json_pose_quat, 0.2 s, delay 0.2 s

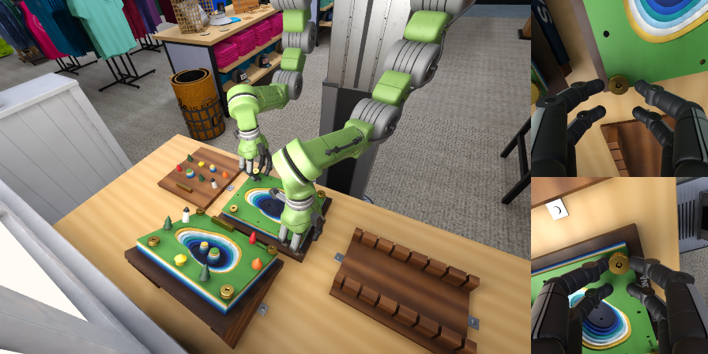R 438 -139 66, 2 7 -100, -97 26 0, 18, tips 18 -17 146, 18 17 146, -18 16 147, -18 -16 147. L 591 101 73, 1 6 -100, -98 22 1, 34, tips 19 25 146, 18 -25 146, -18 -25 147, -18 25 147. Base. Camera 873 235 622, -55 -44 -71, -54 83 -10
{"right": {"position": [0.438, -0.139, 0.066], "rotation": [0.028, -0.608, 0.793, 0.023], "gripper": 0.018, "thumb": [0.018, -0.017, 0.146], "index": [0.018, 0.017, 0.146], "middle": [-0.018, 0.016, 0.147], "ring": [-0.018, -0.016, 0.147]}, "left": {"position": [0.591, 0.101, 0.073], "rotation": [0.024, -0.624, 0.781, 0.023], "gripper": 0.034, "thumb": [0.019, 0.025, 0.146], "index": [0.018, -0.025, 0.146], "middle": [-0.018, -0.025, 0.147], "ring": [-0.018, 0.025, 0.147]}, "base": [0.000, 0.000, 0.000]}

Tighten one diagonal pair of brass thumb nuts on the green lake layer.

{"right": {"gripper": 0.017, "index": [0.018, 0.016, 0.146]}, "left": {"position": [0.592, 0.100, 0.065], "rotation": [0.024, -0.623, 0.781, 0.022], "gripper": 0.025, "thumb": [0.019, 0.021, 0.146], "index": [0.018, -0.020, 0.146], "middle": [-0.018, -0.020, 0.147], "ring": [-0.018, 0.020, 0.147]}}
